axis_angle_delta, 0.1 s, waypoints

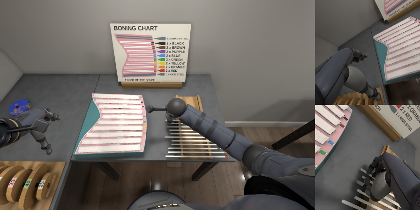R 486 -156 813, -18 4 -98, 96 -22 -18, 1, tips 17 35 106, 18 59 108, 6 43 74, -10 40 66, -22 40 59. L 401 269 1033, 0 0 -100, -100 0 0, 96, tips 15 12 123, 21 -106 124, 4 -106 125, -13 -107 122, -28 -104 102. Base. Head -13 53. Camera 122 -16 1468, 58 -13 -80, -22 -98 0

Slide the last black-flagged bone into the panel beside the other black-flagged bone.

right position: -0.1 -2.8 -0.3; rotation: 0.21 0.98 -0.01 0.7; gripper: 0.1; thumb: 0.0 0.0 0.0; index: -0.1 0.0 -0.1; middle: 0.0 0.0 -0.1; ring: 0.0 0.0 -0.1; little: 0.1 0.0 -0.1
left position: 0.0 0.0 0.0
base: 0.0 0.0 0.0
head: 0.1 0.0
